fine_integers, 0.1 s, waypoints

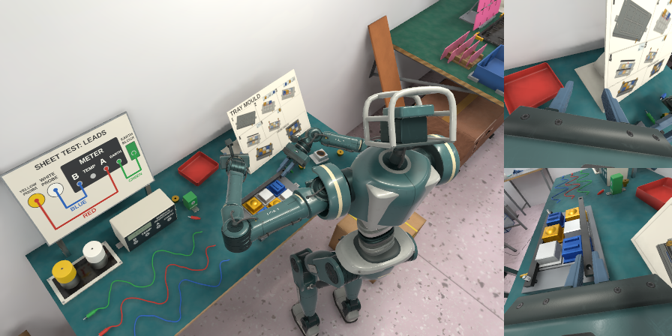R 359 209 62, -34 80 -49, 92 39 0, 16. L 450 393 140, 79 -22 -57, -26 -97 2, 53. Base. Camera -563 754 1362, 58 -26 -77, -35 -93 4
35886,20909,6187,-11968,-18002,-6956,1590,44955,39251,13958,26459,-3384,13822,5344,0,0,0

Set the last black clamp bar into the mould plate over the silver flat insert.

35835,21115,6287,-11915,-18020,-7026,0,44964,39204,13939,26459,-3383,13823,5344,-55,11,1
